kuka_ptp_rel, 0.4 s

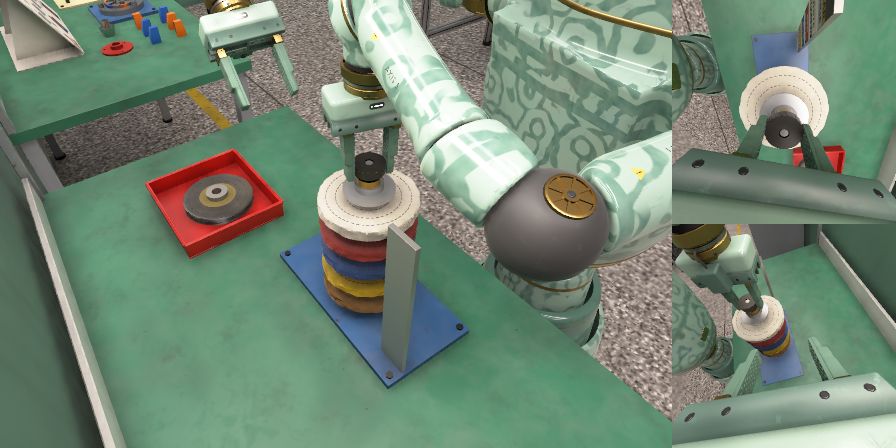R joints 96 52 -73 91 -80 94 -85, 508 -165 339, -10 73 -68, 99 13 0, 66. L joints 96 8 -72 99 141 -137 -133, 416 -18 279, 0 0 -100, 100 -9 0, 45. Torso joints 292. Base. Camera 642 450 675, -25 -67 -70, -92 38 -4

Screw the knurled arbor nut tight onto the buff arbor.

L: PTP_REL {A1 2.12, A2 0.70, A3 -2.38, A4 0.14, A5 -1.35, A6 4.63, A7 8.79}
L: GRIP(60.0)
